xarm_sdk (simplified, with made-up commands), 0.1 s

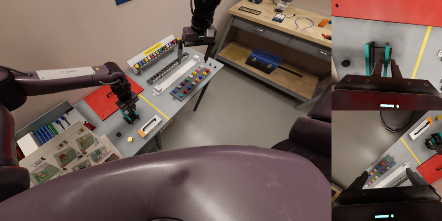R 536 -202 340, 0 0 -100, 0 100 0, 110. L 489 132 65, 0 0 -100, 61 -79 0, 23. Base. Camera 122 -11 666, 48 -8 -87, -17 -99 0
right.set_servo_cartesian([535.6, -201.9, 339.8, -180.0, -0.1, -180.0])
right.set_gripper_position(850)
left.set_servo_cartesian([489.2, 132.1, 65.3, 180.0, 0.1, 37.5])
left.set_gripper_position(179)
base.move(0.0, 0.0, 0.0)

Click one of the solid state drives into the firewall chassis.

right.set_servo_cartesian([535.6, -202.2, 339.8, -180.0, -0.2, -180.0])
left.set_servo_cartesian([489.1, 132.2, 65.5, 180.0, 0.1, 37.5])
left.set_gripper_position(16)
base.move(0.1, -0.1, 0.0)
